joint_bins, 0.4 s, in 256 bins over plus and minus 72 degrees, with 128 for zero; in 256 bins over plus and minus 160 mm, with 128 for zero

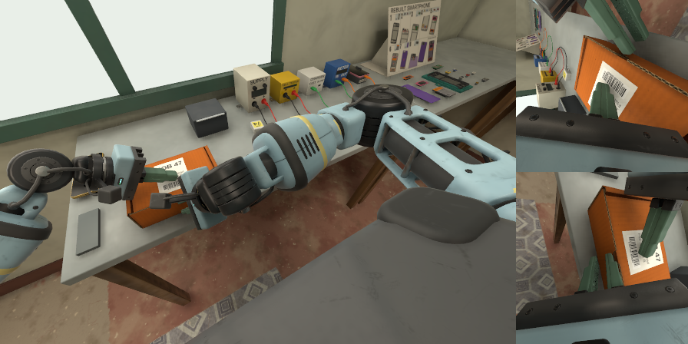R joints 113 30 -95 125 -140 66 9, 482 4 60, 53 43 -73, 82 -2 58, 14. L joints 89 28 -55 93 -88 64 -127, 562 10 85, 6 -79 -61, -6 61 -79, 0. Torso joints 341. Base. Camera 203 -37 447, 56 -31 -77, -48 -88 0

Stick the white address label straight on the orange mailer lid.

128 128 128 128 128 128 128 33 124 133 128 141 125 126 135 1 128 128 128 128
